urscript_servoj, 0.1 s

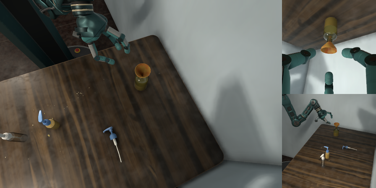R joints 10 10 132 -33 -108 -82, 498 -112 212, 68 0 -73, 30 91 28, 61, tips 0 -39 152, 33 19 152, -34 19 152. Torso joints 661. Camera 662 -399 685, -6 34 -94, 93 36 7
servoj([0.1685, 0.1812, 2.2952, -0.5833, -1.8922, -1.4314])
rq_move(150)
set_thumb([0.000, -0.039, 0.152])
set_index([0.033, 0.019, 0.152])
set_middle([-0.034, 0.019, 0.152])
set_torso([0.661])

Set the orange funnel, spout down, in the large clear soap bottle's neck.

halt
